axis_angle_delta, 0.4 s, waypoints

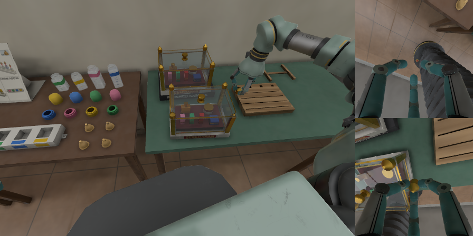R 482 -460 185, 1 11 -99, -84 -54 -7, 19, tips 0 -18 146, 16 9 145, -14 8 146. L 299 344 273, 0 0 -100, 67 -74 0, 34, tips 0 25 146, 21 -13 147, -22 -13 147. Base. Camera 93 -26 638, 58 -21 -79, -34 -94 0

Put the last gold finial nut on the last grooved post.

right position: -4.9 4.1 1.1; rotation: -0.05 0.00 1.00 50.3; gripper: 0.4; thumb: 0.0 1.0 -0.4; index: -1.3 -0.7 -0.7; middle: 1.3 -0.7 -0.7
left position: 0.0 0.0 0.0; thumb: 0.0 0.0 0.0; index: 0.0 0.0 0.0; middle: 0.0 0.0 0.0
base: 0.0 0.0 0.0
